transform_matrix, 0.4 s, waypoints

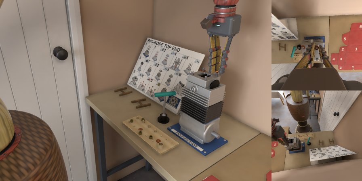R 705 -288 293, 9 -3 -100, -29 -96 0, 16. Base. Camera -58 -507 562, 71 54 -44, 61 -79 0
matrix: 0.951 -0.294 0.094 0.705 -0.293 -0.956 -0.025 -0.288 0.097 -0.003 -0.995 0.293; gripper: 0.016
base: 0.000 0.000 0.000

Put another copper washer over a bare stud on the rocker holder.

matrix: 0.951 -0.294 0.094 0.706 -0.293 -0.956 -0.025 -0.287 0.097 -0.003 -0.995 0.290; gripper: 0.015
